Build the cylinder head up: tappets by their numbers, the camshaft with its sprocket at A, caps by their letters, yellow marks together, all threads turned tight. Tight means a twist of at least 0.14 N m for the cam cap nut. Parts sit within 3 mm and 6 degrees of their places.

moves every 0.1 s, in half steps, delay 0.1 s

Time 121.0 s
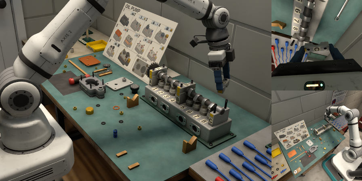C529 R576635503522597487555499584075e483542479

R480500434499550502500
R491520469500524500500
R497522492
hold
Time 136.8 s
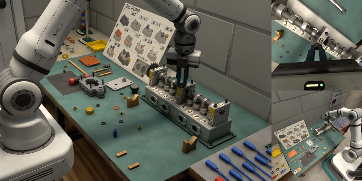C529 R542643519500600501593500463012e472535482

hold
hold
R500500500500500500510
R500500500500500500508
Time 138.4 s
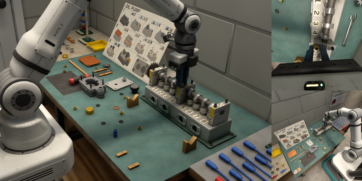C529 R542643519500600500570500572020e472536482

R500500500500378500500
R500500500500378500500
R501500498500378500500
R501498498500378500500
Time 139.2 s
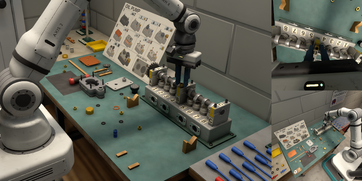C529 R542643519500600499412501547020e472536482

R500498500502378501500
R500500500502378501500
R500500500500378500500
R498500499500378500500
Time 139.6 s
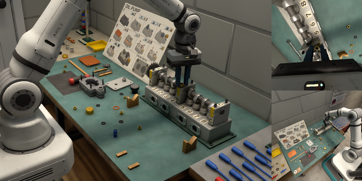C529 R542643519500600500407501463020e472535482

R498498499500378500500
R500500500500378500500
R500500500500386500486
R499500502500426500500
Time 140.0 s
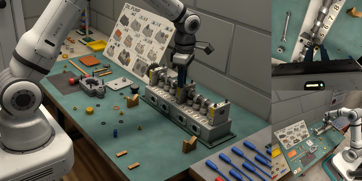C529 R542643519501600501469501405020e472535481

R500500500502470501500
hold
hold
hold
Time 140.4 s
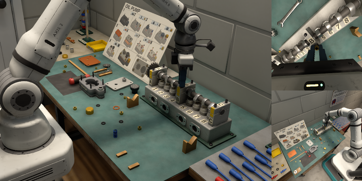C529 R542643519500600501502501400012e472535481

R500500500500508500500
R500500500500548500500
R500500500499594502500
R500500500499618502500
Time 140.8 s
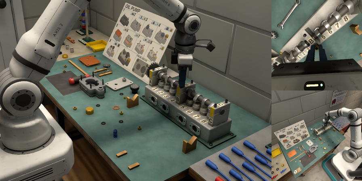C529 R542643519500600501489501401012e472535481

R500500500500622500500
R500500500500622500500
R500500500500622500500
R500500500500622500500
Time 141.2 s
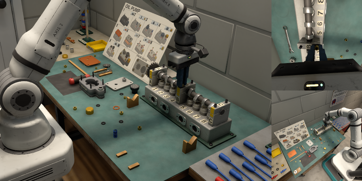C529 R542643519500600501418501443012e472535481

R500500500499622502500
R500500500499622502500
R502500501500622500500
R502500501500622500500
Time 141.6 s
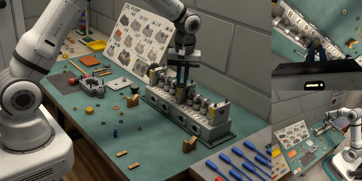C529 R542643519500600501404500527012e472535481

R502500501500622500500
R502500501500622500500
R502500501500622500500
R502500501500622500500
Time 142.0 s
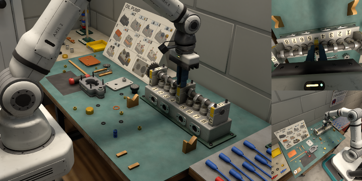C529 R542643519500600501458499591012e472535482

R502500501500622500500
R502500501500622500500
R502500501500622500500
R503500499500622500500
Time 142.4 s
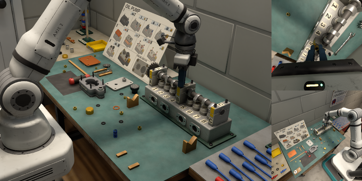C529 R542643519500600501543499590012e472536482

R503500499500622500500
R501500498500622500500
R501500498500622500500
R501500498500624500500
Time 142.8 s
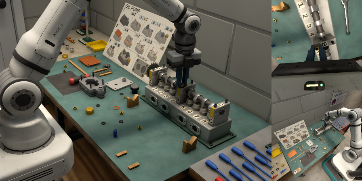C529 R542644519500600501597500526012e472536482

R501500498500616500500
R501500498500574500500
hold
R500500500500504500500
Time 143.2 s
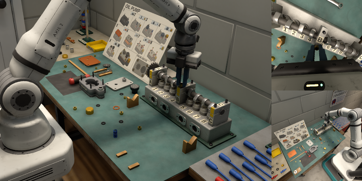C529 R542644519500600501588500453012e472535481

hold
R500500500500500500510
R500500500500500500508
hold
hold
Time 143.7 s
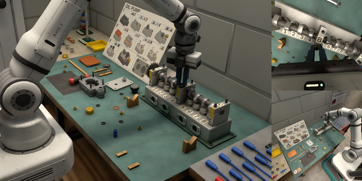C529 R542644519500600501587500451016e472535481

R500498500500492500500
R500498500500452500500
R500500500500406500500
R498500499499382502500
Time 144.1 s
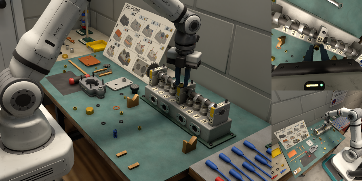C529 R542643519500600501593500463020e472535481

R498500499499378502500
R500500500500378500500
R500500500500378500500
R500498500500378500500
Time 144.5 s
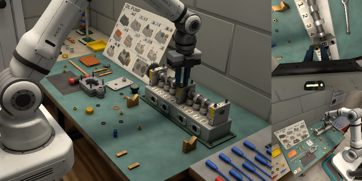C529 R542644519499600500589500545020e472536482

R500498500499378502500
R501500498499378502500
R501500498501378503500
R501500498502378501500
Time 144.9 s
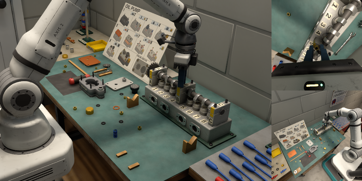C529 R542643519499600499523501597020e472536482

R500500500500378500500
R498500499500378500500
R500500500500378500500
R500498500500378500500
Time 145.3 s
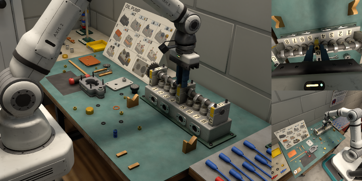C529 R542644519500600499440501580020e472536482

R500498500500378500500
R500500500500378500500
R500500500500378500500
R500500500500378500500
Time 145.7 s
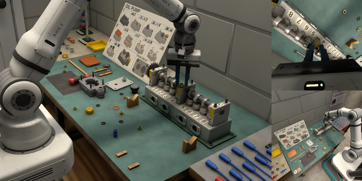C529 R542644519501600500400501505020e472535482

R500498500499378502500
R500500500499378502500
R500500500502378501500
R498500499502378501500
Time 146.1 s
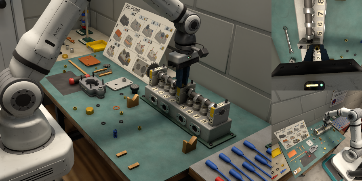C529 R542643519501600500432500427020e472536482

R498498499502386501486
R499500502500426500500
R500500500500470500500
R500500500
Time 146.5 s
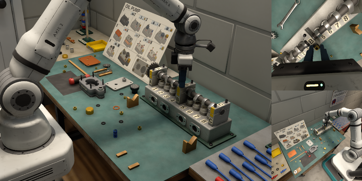C529 R542644519500600501499501400020e472535481

hold
hold
R500498500500508500500
R500500500500550500500
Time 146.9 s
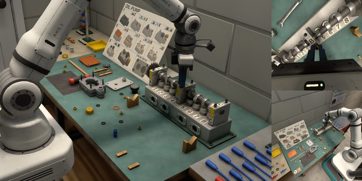C529 R542644519500600501502501400012e472536482

R500500500500594500500
R500500500500616500500
R500500500500620500500
R500500500500622500500
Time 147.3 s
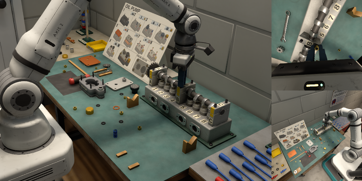C529 R542644519500600501459501409012e472535482

R500500500500622500500
R500500500500622500500
R500500500500622500500
R500500500500622500500
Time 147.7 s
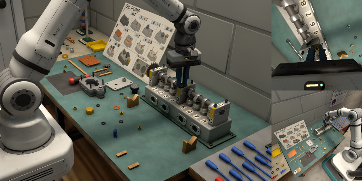C529 R542644519500600501401501483012e472535481

R502500501500622500500
R502500501500622500500
R502500501500622500500
R502500501502622501500
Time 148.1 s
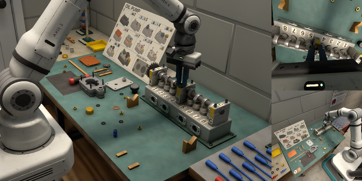C529 R542644519500600501424500565012e472536482

R502500501502622501500
R502500501500624500500
R502500501500624500500
R502500501500622500500
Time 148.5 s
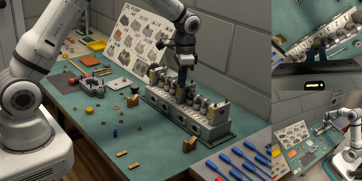C529 R542644519500600501501499600012e472536482

R502500501500622500500
R502500501500622500500
R500500500500622500500
R501500498500622500500
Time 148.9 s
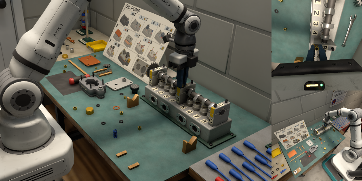C529 R542644519500600501570500572012e472536482

R501500498500622500500
R501500498500622500500
R500500500500614500500
R500498500500574500500
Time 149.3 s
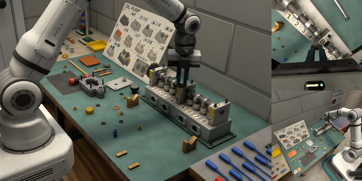C529 R542644519500600501598500482012e472536482

R500498500500530500500
hold
hold
R500498500500500500510
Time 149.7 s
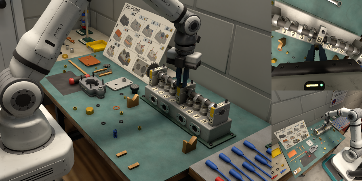C529 R542644519500600501587500451012e472536482

R500498500500500500508
hold
hold
R500500500500492500500
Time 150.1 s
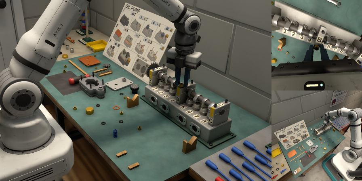C529 R542644519500600501587500451020e472536482

R500500500500450500500
R500500500500406500500
R498500499499384502500
R498500499499380502500
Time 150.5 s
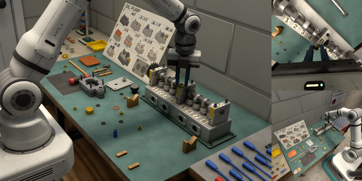C529 R542644519500600501600500493020e472536482

R500500500500378500500
R500500500502378501500
R501500498500378500500
R501500498499378502500
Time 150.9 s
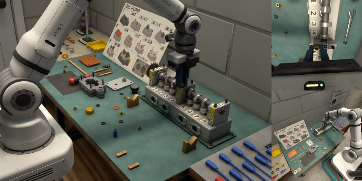C529 R542644519499600500570500571020e472536482

R500500500499378502500
R500500500500378500500
R500500500500378500500
R498498499500378500500
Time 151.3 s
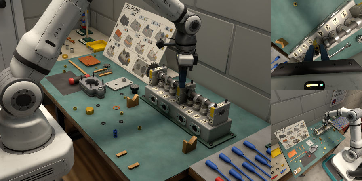C529 R542644519500600499501501600020e473536482

R500498500499378502500
R501500498500378500500
R500500500502376501500
R500500500502378501500
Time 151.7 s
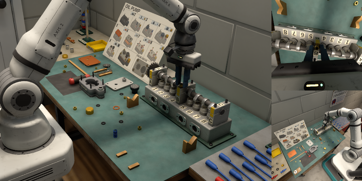C529 R542644519501600499418501557020e472536482

R500498500500378500500
R500500500500378500500
R500500500500378500500
R500500500500378500500
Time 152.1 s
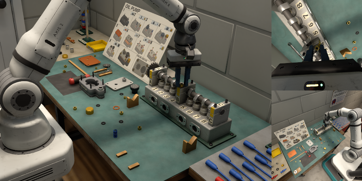C529 R542644519501600500404501473020e472536482

R500500500500378500500
R498498499500378500500
R500498500500378500500
R500500500500386500486
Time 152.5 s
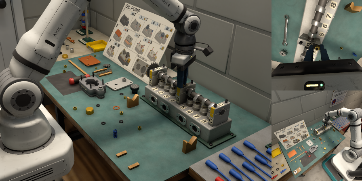C529 R542644519501600501459501409020e472535482

R500500500500426500500
R498500499500470500500
hold
R500498500500508500500
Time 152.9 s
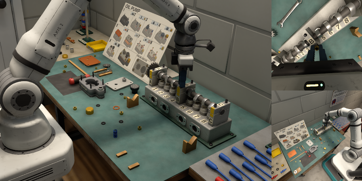C529 R542644519501600501502501400012e472535482

R500500500499550502500
R500500500499594502500
R500500500500616500500
R500500500500620500500
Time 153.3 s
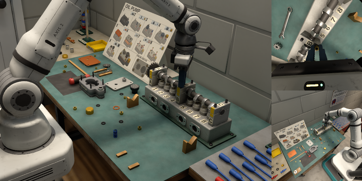C529 R542644519500600501459501409012e472536482

R499500502500622500500
R499500502500622500500
R499500502500622500500
R499500502500622500500
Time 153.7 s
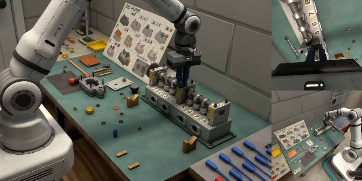C529 R542644519500600501407500462012e472536482

R501500503500622500500
R501500503500622500500
R501500503500622500500
R502500501500622500500
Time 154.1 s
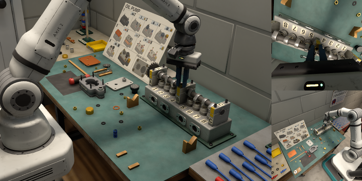C529 R542644519500600500417500556012e472536482

R502500501500622500500
R502500501500624500500
R502500501500624500500
R502500501501622498500
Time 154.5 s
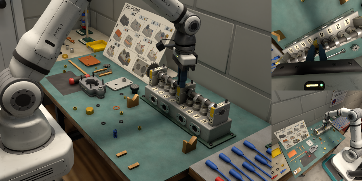C529 R542644519500600501490499600012e472536482

R503500499501622498500
R503500499500622500500
R503500499500622500500
R503500499500622500500
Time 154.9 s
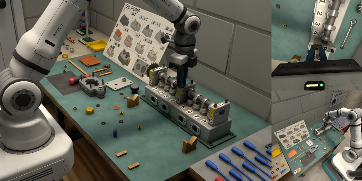C529 R542644519500600501570500572012e472536482

R503500499500622500500
R501500498500622500500
R501500498500622500500
R501500498500614500500
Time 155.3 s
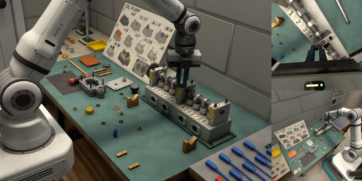C529 R542644519500600501600500493012e472536482

R501498498500574500500
R501498498500530500500
hold
hold
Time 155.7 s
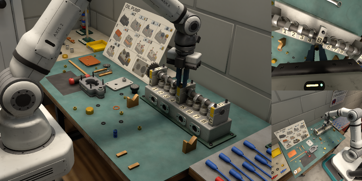C529 R542644519500600501587501451012e472536482

R501498498498498499510
R501498498498498499508
hold
R498500499500500500500
R497500501500492500500
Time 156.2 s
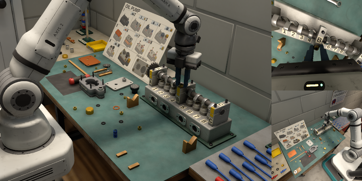C529 R542644519500600501587500451020e472536482

R500500500500452500500
R500500500499406502500
R500500500499382502500
R500500500501378503500
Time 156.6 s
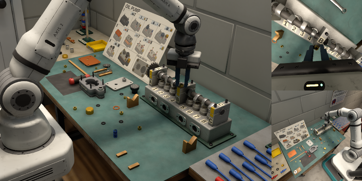C529 R542644519500600501598500482020e473536482

R500498500502378501500
R500500500500378500500
R498500499500378500500
R498500499499378502500
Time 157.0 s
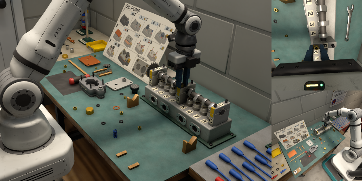C529 R542644519499600500577500564020e473536482

R501498498500378500500
R500498500500378500500
R500500500500378500500
R500500500499378502500
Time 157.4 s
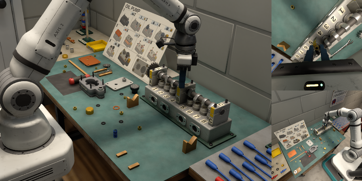C529 R542644519500600500501500600020e472536482

R500500500499378502500
R500500500500378500500
R500500500502378501500
R501498498500378500500
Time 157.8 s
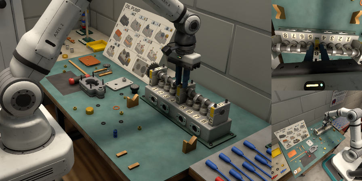C529 R542644519500600499424501565020e472536482

R501498498500378500500
R500500500500378500500
R500500500500378500500
R500500500500378500500
